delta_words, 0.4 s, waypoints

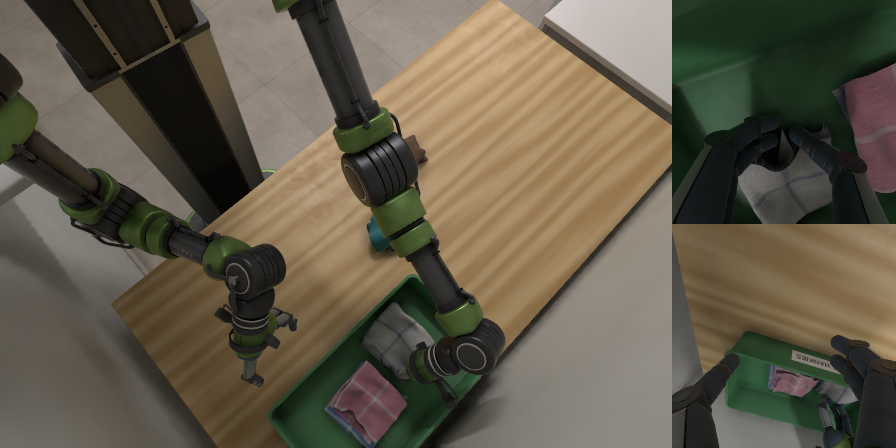R -117 836 30, 16 96 -22, 42 14 90, 100, tips 0 -58 146, 12 58 146, -12 58 146. L 188 949 1, 3 100 -4, -93 2 -35, 11, tips 0 14 145, 12 -14 147, -12 -13 147. Base. Camera 1750, 1 94 33, 100 -1 0

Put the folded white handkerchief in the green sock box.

R right 0 tipaway 0 open 1t500500500i500500500m500500500 L left 3 down 1 away 3 tipaway 0 open 1t500501500i500500500m500500500 B500501500
